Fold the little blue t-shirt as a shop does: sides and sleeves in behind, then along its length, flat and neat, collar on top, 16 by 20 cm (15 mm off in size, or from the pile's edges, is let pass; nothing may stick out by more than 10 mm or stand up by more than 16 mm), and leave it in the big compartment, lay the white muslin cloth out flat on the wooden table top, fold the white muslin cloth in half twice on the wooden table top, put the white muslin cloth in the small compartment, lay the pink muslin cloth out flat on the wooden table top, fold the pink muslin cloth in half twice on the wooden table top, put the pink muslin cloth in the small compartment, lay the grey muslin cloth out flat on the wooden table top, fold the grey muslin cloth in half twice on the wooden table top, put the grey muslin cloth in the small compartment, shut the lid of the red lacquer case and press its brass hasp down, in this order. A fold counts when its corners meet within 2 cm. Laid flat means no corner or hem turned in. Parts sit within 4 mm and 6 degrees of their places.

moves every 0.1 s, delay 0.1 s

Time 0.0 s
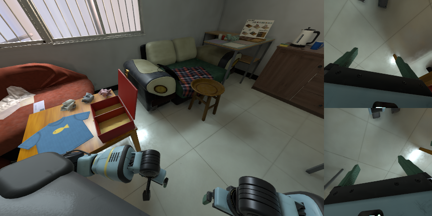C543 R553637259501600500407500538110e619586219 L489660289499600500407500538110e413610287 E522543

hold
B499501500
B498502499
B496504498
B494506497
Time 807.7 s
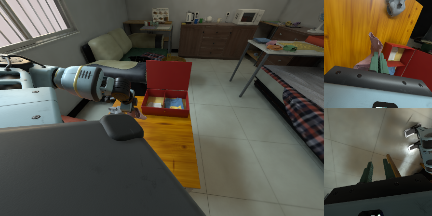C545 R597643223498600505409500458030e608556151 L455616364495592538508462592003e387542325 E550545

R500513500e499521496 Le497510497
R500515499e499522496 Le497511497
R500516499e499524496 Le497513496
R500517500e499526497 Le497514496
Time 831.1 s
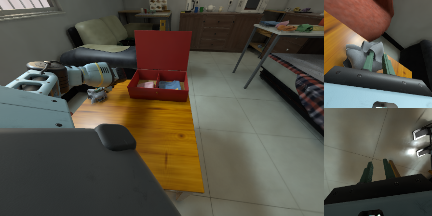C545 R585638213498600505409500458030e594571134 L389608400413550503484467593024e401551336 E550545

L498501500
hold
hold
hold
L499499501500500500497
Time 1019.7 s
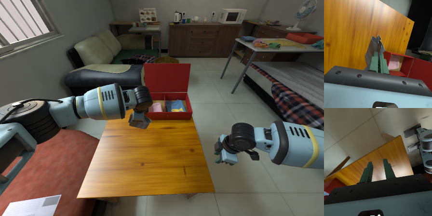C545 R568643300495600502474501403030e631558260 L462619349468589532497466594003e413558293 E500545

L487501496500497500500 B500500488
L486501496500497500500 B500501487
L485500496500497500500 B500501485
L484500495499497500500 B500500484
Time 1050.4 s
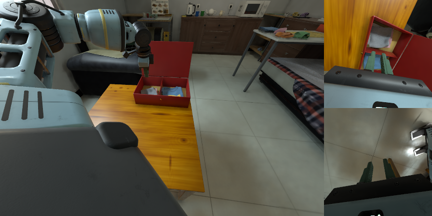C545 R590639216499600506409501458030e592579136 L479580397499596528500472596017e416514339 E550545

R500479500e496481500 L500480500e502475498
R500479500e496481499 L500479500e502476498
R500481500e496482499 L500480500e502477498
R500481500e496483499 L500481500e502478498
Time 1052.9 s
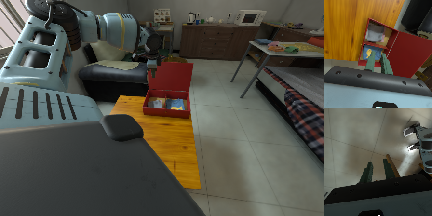C545 R598643223498600505409501458030e595587143 L487584404499596528500472596017e428515343 E550545

B505487510
B506485511
B506483513
B507481515
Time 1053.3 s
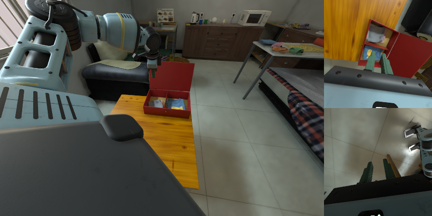C545 R598643223498600505409501458030e595587143 L487584404499596528500472596017e428515343 E550545

R500500500 B508479517
B509477518
B510475520
B511473521
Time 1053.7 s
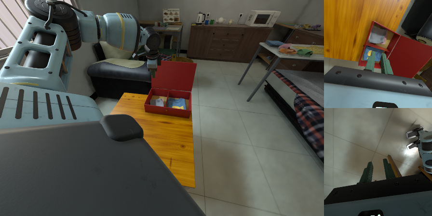C545 R598643223498600505409501458030e596587143 L487584404499596528500472596017e428515342 E550545

B511472522
B512470524
B513468526
B513467527
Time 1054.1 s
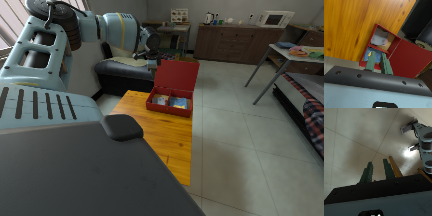C545 R598643223498600505409501458030e597587143 L487584404499596528500472596017e428515342 E550545

B514466527
B514464528
B515463529
B515463530
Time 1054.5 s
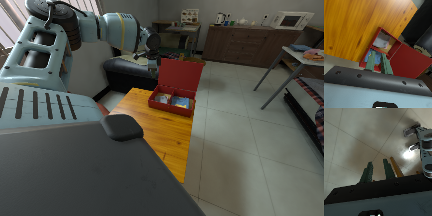C545 R598643223498600505409501458030e597587143 L487584404499596528500472596017e428515342 E550545

B515463530
B516462530
B516461531
B516460531
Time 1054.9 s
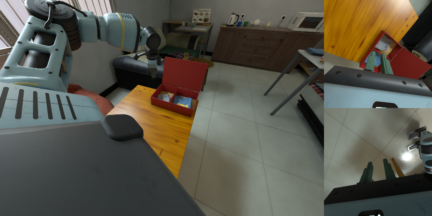C545 R598643223498600505409501458030e597587143 L487584404499596528500472596017e428515342 E550545

B516461531
B516461531
B516461532
B515461531
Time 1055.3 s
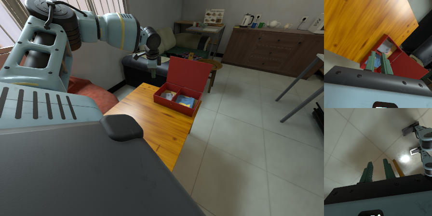C545 R598643223498600505409501458030e597587143 L487584404499596528500472596017e428515342 E550545

B515462530
B515462530
B515463530
B515464529
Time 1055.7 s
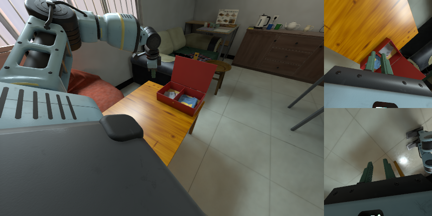C545 R598643223498600505409501458030e597587143 L487584404499596528500472596017e428515342 E550545

B514465527
B514466527
B513468526
B512469524
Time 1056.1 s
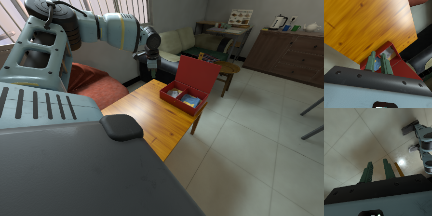C545 R598643223498600505409501458030e596587143 L487584404499596528500472596017e428515342 E550545

B511470523
B511472522
B511474521
B510476519
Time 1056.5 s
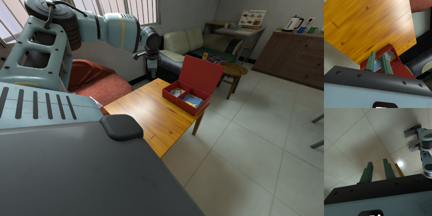C545 R598643223498600505409501458030e596587143 L487584404499596528500472596017e428515343 E550545

B509478518
B508480516
B507482514
B506484513
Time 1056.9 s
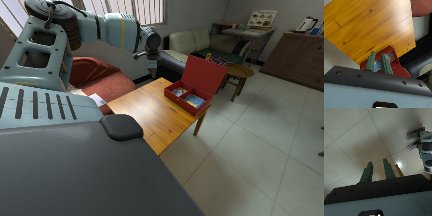C545 R598643223498600505409501458030e595587143 L487584404499596528500472596017e428515343 E550545

B505486511
B504489509
B503491507
B502493505
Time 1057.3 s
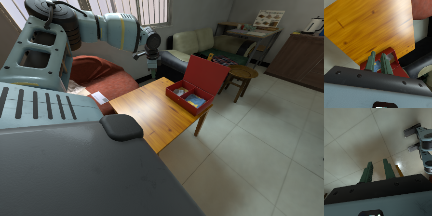C545 R598643223498600505409501458030e594587143 L487584404499596528500472596017e428515343 E550545

B502496503
hold
B504499503
B511498507
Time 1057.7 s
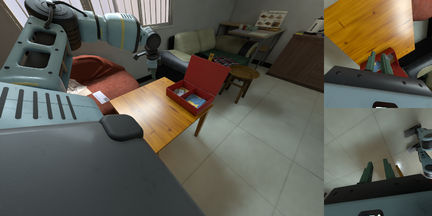C545 R598643223498600505409501458030e595587143 L487584404499596528500472596017e428515344 E550545

B520496513
B530495519
B538493524
B545492528
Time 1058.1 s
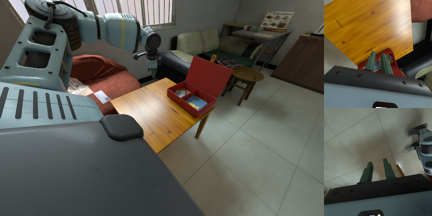C545 R598643223498600506409501458030e597587145 L487584404499596528500472596017e429515344 E550545

B551492532
B556492536
B561491539
B565490541
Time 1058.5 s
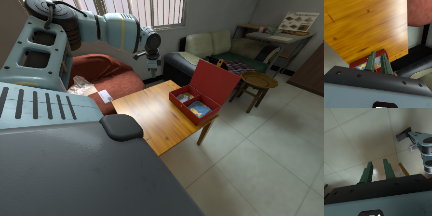C545 R598643223498600505409501458030e598587147 L487584404499596528500472596017e429515345 E550545

B567490542
B568490543
B567490543
B565490542
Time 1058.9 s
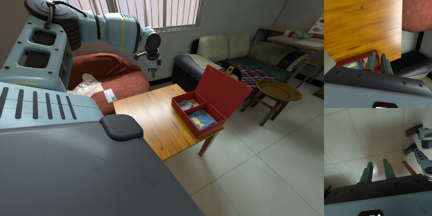C545 R598643223498600505409501458030e598587147 L487584404499596528500472596017e428515344 E550545

B563490540
B560491538
B555492535
B550492532
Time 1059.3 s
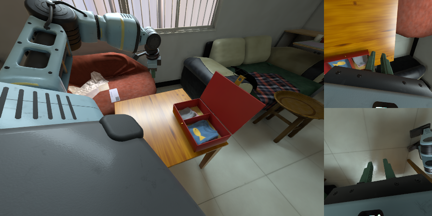C545 R597643223498600505409500458030e597587146 L487584404499596528500472596017e428515344 E550545

B543493527
B535494522
B527495517
B518497512
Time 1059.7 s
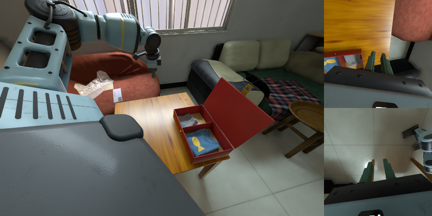C545 R597643223498600505409500458030e595587144 L487584404499596528500472596017e427515344 E550545

B509498507
hold
hold
hold
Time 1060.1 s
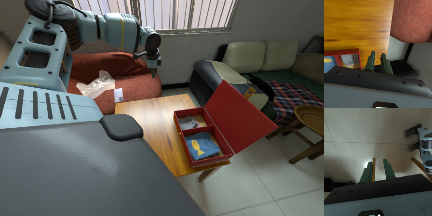C545 R598643223498600505409501458030e594587143 L487584404499596528500472596017e428515343 E550545

hold
hold
hold
hold
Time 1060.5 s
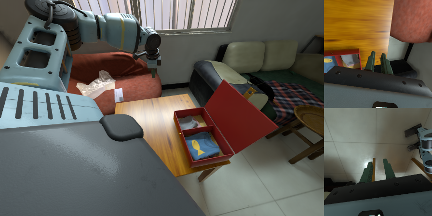C545 R598643223498600505409501458030e594587143 L487584404499596528500472596017e428515343 E550545

E492499
E469494
E436486
E403478
E382473
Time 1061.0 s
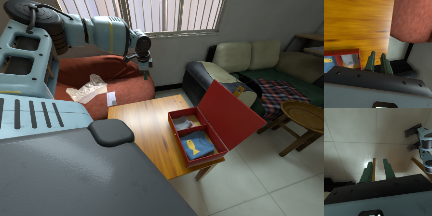C543 R597643238497600505417501444030e607588159 L459585399494596527484472595017e410515330 E541543

E377473
E389476
E418482
hold
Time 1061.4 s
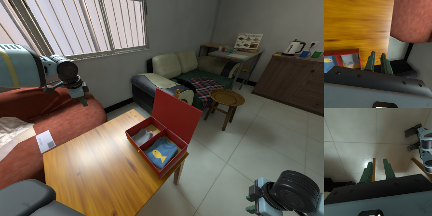C537 R581646284495600503455501411030e627591219 L381587357482596521440472575017e372518273 E511536

hold
hold
hold
hold
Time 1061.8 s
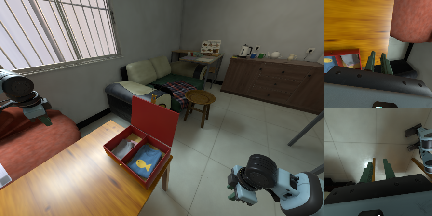C535 R574646292495600503466501406030e628591233 L368588343479596519432472568017e368518258 E505535

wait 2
R498497503501500502500 L502501498
R497493506502501503500 L505502495501500499500
R495489509504501505500 L508503492502499498500
R493486512505501508500 L511504490502499497500
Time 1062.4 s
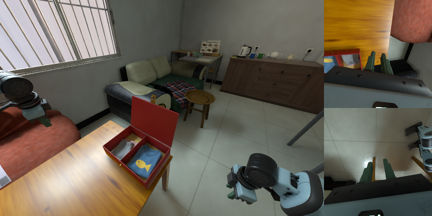C535 R573644294492600505465502406030e628591233 L369588342480596520432472568017e367519256 E505535

R492485514505501509500 L513504489502500497500
R491484515506502509500 L513505489502500497500
R491484516506502509500 L513506489502499497500
R491485516506502509500 L513506488502499497500
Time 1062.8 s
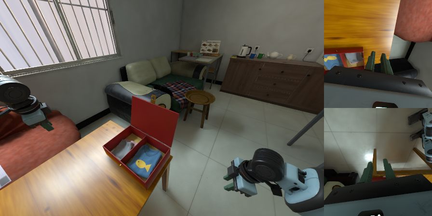C535 R569638300479597514462505408030e629590233 L375590337484596523430473566017e363521251 E505535

R491485516506501510500 L513505488502499497500
R490485515506501510503 L513505489502499497500
R490485516506502509500 L513506489502500497500
R490486516506502509500 L513506489502500497500
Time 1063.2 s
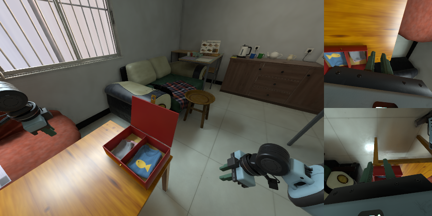C535 R565631307466591523459507409033e628590233 L380593332488596526428474564017e360525246 E505535

R490487516506502509500 L513506489502499497500
R490488516506502510500 L513506489502499497500
R490488517506501510500 L513506489502499497500
R491488517506501509500 L512506490502500497500
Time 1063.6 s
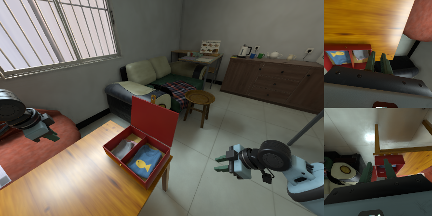C535 R561626315454583531456509411033e627592234 L386596327492595529426475563017e358530242 E505535

R490488517506502509500 L513506490502500497500
R490489517506502509500 L513507490502499497500
R490490517505502510500 L512507490502499497500
R490491517504502511500 L512507490501499497500
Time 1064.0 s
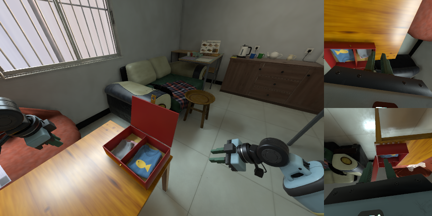C535 R556621322444573539452510413033e624595235 L392598323496595532424476561017e355536239 E505535

R490491517503502511500 L513507491500499496500
R489491517502502511500 L513507491500500496500
R490491518501502511500 L512507491500500496500
R490491517501502511500 L512507491500499496500
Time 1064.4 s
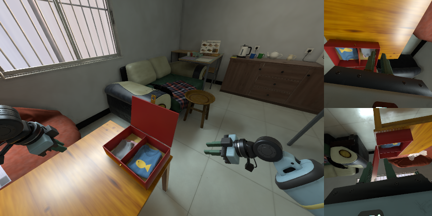C535 R552617330434561544448505415033e619599238 L397601318501595533423480560017e354541236 E505535

R489491517502502512500 L513507491500499495500
R489492518502502512500 L512507491501500495500
R489492518502503512500 L512508491501500496500
R489492518502503511500 L512508491500499496500
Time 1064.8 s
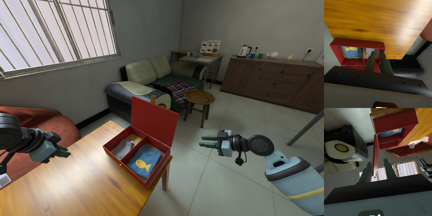C535 R547613338426547547445498416033e613603242 L403605314507594533421485559017e353549234 E505535

R490493518502502511500 L512508491500499496500
R489492518502502511503 L512508491500500496500
R488493518501502512500 L512508491500500496500
R489494518501502512500 L512508492500499496500
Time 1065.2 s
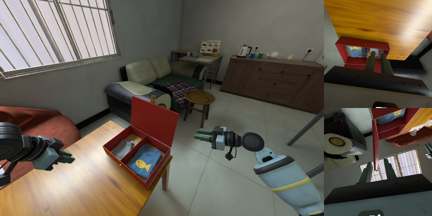C535 R542610346420533551444490418036e606607246 L408608310512593533420490559017e353555231 E505535

R489494519502502511500 L512509492500499495500
R489494519502502511500 L512509491500500495500
R488495519501503512500 L512508491501500496500
R489495519501503512500 L511508492501499496500
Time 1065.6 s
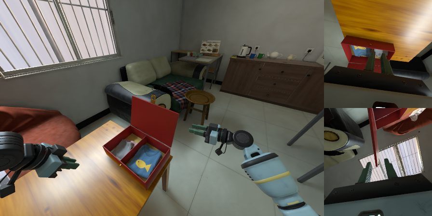C535 R537608354417518553444482419036e596610251 L413612307518592534419495558017e354562228 E505535

R489496518502502510500 L511508493500499496500
R490496517502502510500 L510508494500500496500
R492498513501502508500 L509506495500500497500
R494499509501501505500 L506504496500500498500
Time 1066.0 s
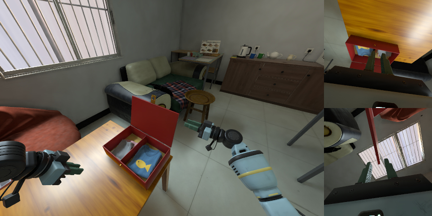C535 R532606362417503556445475420036e586611255 L418616303523591534418499557017e354566226 E505535

R497499504500501503500 L503502498
R499499501500501501500
R500500500
hold
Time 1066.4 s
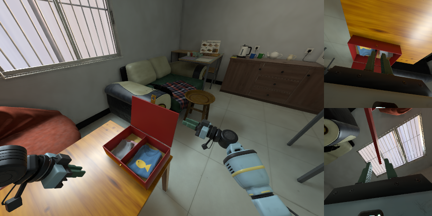C535 R531606363418500557445473421036e584612256 L419616303524591535418500557017e354566226 E505535

hold
R498500501
R496501501500500500497
R494502503
R491502504
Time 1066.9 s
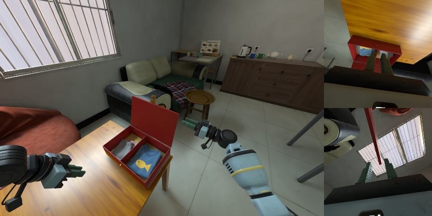C535 R529606364418500557445473421033e583612257 L419616303524591535418500557017e354566226 E505535

R490502505e496497505
R490502505
R490501505
R490501506501500499495
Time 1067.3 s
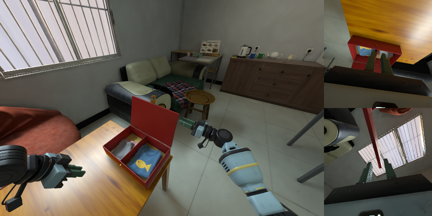C535 R525607366418500557445473421033e581611259 L419616303524591535418500557017e354566226 E505535

R490500506
R490500506500500500492
R490500506
R492500506
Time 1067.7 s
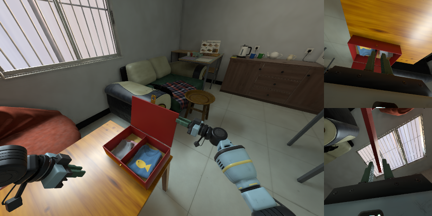C535 R521607369418500557445474421025e577609262 L419616303524591535418500557017e354566226 E505535

R494500505
R495501504
hold
hold
